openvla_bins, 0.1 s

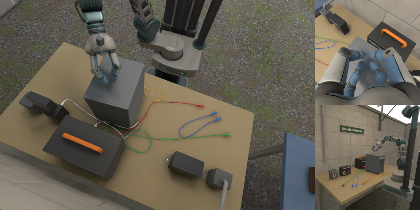R -187 -103 667, 13 92 38, -89 -7 46, 22, tips 0 -20 157, 20 0 158, 0 20 157, -21 0 157. Base. Camera 922, 9 -42 -90

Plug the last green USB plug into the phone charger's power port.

147 134 131 131 124 122 35 128 128 128 128 128 128 128 128 128 128 128 128 128 128 128
